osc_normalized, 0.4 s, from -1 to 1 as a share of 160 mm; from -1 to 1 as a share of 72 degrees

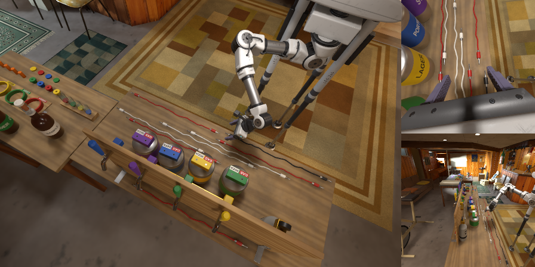R 657 -209 160, 3 -54 -84, -99 -15 6, 84. Base. Camera 1206 -157 1085, -44 -17 -88, -46 89 5

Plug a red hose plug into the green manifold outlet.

[0.000, 0.173, -0.408, -0.024, -0.028, -0.062, 0.46, 0.000, 0.000, 0.000]
